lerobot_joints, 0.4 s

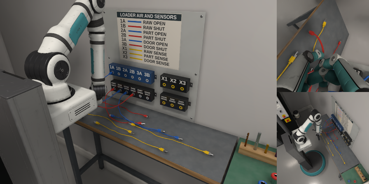R joints -10 50 140 -48 -54 61, 398 214 1020, 31 67 -67, 95 -21 23, 15, tips 0 -9 147, -14 4 120, 15 22 108, -5 9 148, 20 7 92. Torso joints 933. Base. Camera -322 -642 1646, 73 51 -46, 56 -83 -4
{"j1.pos": -9.8, "j2.pos": 50.4, "j3.pos": 140.1, "j4.pos": -48.4, "j5.pos": -54.4, "j6.pos": 61.2, "grip.pos": 9, "thumb_x.pos": 0.0, "thumb_y.pos": -8.6, "thumb_z.pos": 146.7, "index_x.pos": -13.7, "index_y.pos": 3.7, "index_z.pos": 120.4, "middle_x.pos": 15.5, "middle_y.pos": 22.2, "middle_z.pos": 108.2, "ring_x.pos": -5.3, "ring_y.pos": 9.0, "ring_z.pos": 147.6, "little_x.pos": 20.0, "little_y.pos": 6.9, "little_z.pos": 91.8, "t1.pos": 932.6, "forward.pos": 0.0, "left.pos": 0.0, "turn_left.pos": 0.0}

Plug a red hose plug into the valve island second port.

{"j1.pos": -8.5, "j2.pos": 57.7, "j3.pos": 136.2, "j4.pos": -48.4, "j5.pos": -56.5, "j6.pos": 57.9, "grip.pos": 0, "thumb_x.pos": 0.0, "thumb_y.pos": -5.8, "thumb_z.pos": 145.1, "index_x.pos": -15.0, "index_y.pos": 4.8, "index_z.pos": 118.4, "middle_x.pos": 15.5, "middle_y.pos": 22.3, "middle_z.pos": 108.1, "ring_x.pos": -3.7, "ring_y.pos": 5.2, "ring_z.pos": 145.4, "little_x.pos": 20.1, "little_y.pos": 6.8, "little_z.pos": 93.3, "t1.pos": 932.6, "forward.pos": 0.2, "left.pos": 0.0, "turn_left.pos": 0.0}
